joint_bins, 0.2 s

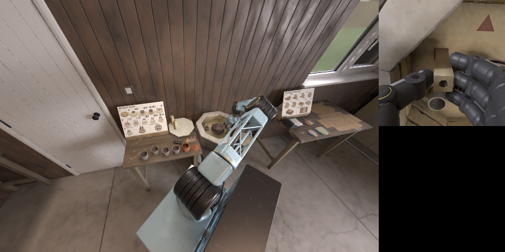R joints 98 74 34 66 140 -49 71, 205 -829 79, 6 -1 -100, 65 76 3, 24, tips 0 -22 175, 30 19 176, 0 25 178, -30 17 176. Torso joints 679. Base. Head -52 46. Camera -11 139 1032, 42 -55 -72, -79 -61 0

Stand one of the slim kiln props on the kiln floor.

128 128 128 128 128 128 128 45 128 124 129 128 130 128 128 133 129 128 129 128 128 128 128 128 128 128
